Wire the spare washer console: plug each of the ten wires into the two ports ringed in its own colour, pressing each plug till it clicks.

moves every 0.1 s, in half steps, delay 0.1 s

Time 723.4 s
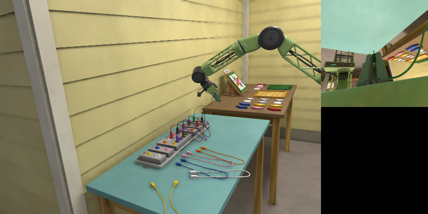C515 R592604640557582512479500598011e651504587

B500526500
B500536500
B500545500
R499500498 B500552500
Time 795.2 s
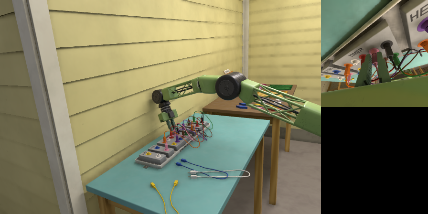C515 R510633582526589463582500557015e580555533

R499498498
R499494498
hold
hold
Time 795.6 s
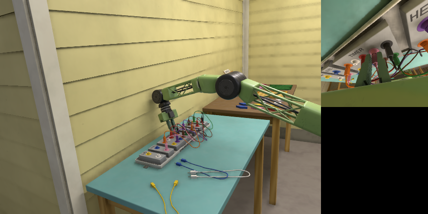C515 R510633582526590464582500557015e581554532

R500500500
hold
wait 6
R500500500500500500510
R500500500500500500507
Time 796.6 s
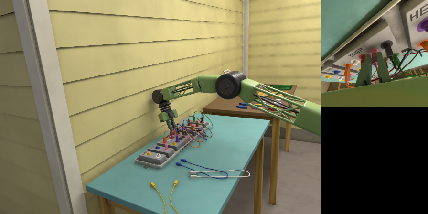C515 R510633582526590464582500557017e581554532

hold
hold
R498494501501500502503
R496464505503500505500
R494432509507500507500
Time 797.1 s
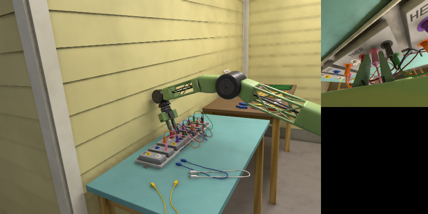C515 R509632582525590464582500557025e581552532

R494408509515500512500
R495406503520500513500
R502418485524496511500
R506446468524494508500
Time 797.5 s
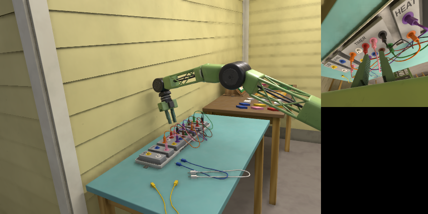C515 R508613583517595476582500558025e587533525

R510468453522492505500
R515484445519490504500
R514498439517488504500
R516500435517486504500
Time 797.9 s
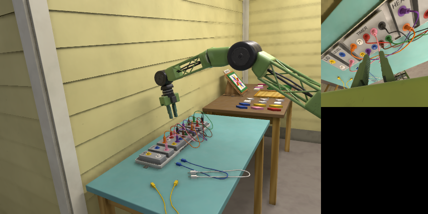C515 R511607573514599492578494563025e592512510

R516502435518484505500
R515502431519482507500
R516500428518480510500
R517502425518480510500
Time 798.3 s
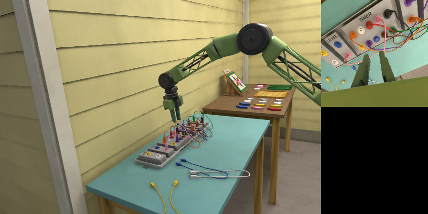C515 R514608558510599507569488571025e598496495

R517502423516478511500
R516504421516474514500
R517502418517472515500
R519502414515472516500
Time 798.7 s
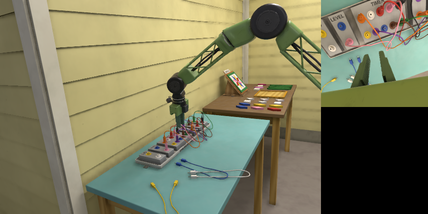C515 R518609541498598521557484581025e606483480

R519502410512470519500
R519502407510468520500
R519504403508468521500
R519504400507466522500
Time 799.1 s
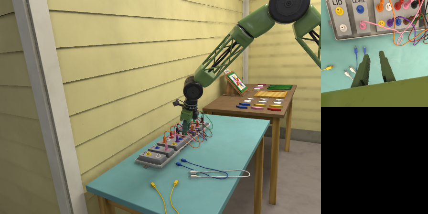C515 R521609521478594528539482590025e616472467

R521502399503466524500
R522504396500464526500
R522510396497464525500
R519520400493466523500
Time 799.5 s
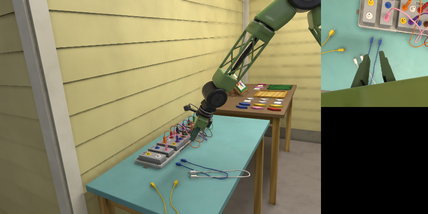C515 R526610498454587521517485597025e624465458

R517548415490470521500
R511574436486474516500
R505584466486480511500
R501580487486486509500
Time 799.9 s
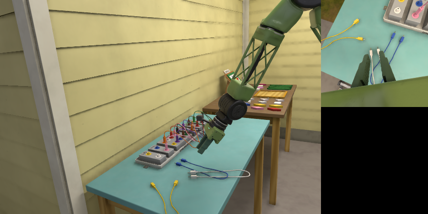C515 R529621481440580504497493600025e617470461

R500568500489492502500
R498550501493496497500
R498526501
hold
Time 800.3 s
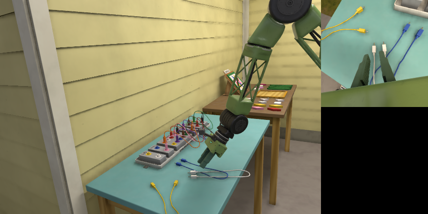C515 R529634480439579495492500600025e608477467

hold
R501500502
hold
hold
hold
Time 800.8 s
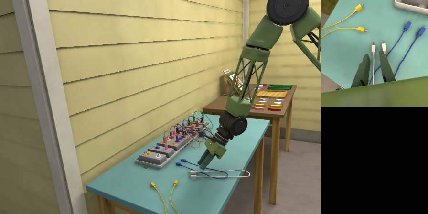C515 R529634481439579495492500600025e608477468

R482514497499504503500
R464528492499508503500
R461538491500508500500
R470534493500506500500
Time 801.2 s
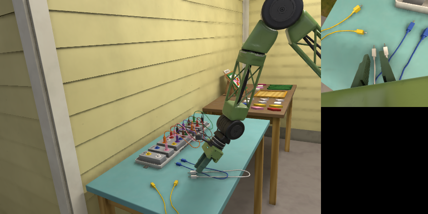C515 R523639479438578498496500600025e602482467

R477532498
R487526499
R496514498
hold
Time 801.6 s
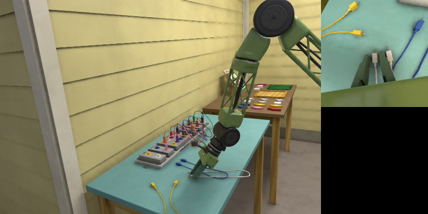C515 R520645479438578498497500600025e596486467

R500500500
R500500500500500500475
hold
R500500500
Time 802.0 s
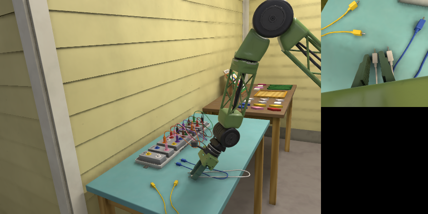C515 R520645479438578498497500600015e596486467

hold
hold
hold
hold
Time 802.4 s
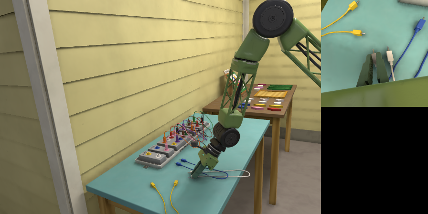C515 R520645479438578498497500600011e596486467

hold
R494470506501504502500
R487440513503508501500
R489430516503520493500
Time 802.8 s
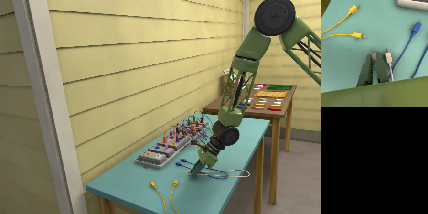C515 R519638480438578501500499600011e600482465

R488440519499532484500
R491446515495538477500
R490448518493540474500
R485454521488542474500
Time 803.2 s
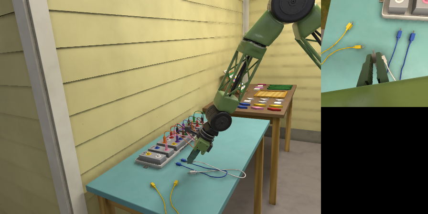C515 R516626484452587513527500596011e608475458

R481456526485544476500
R475466532481544477500
R470476535477544475500
R467486538472544475500
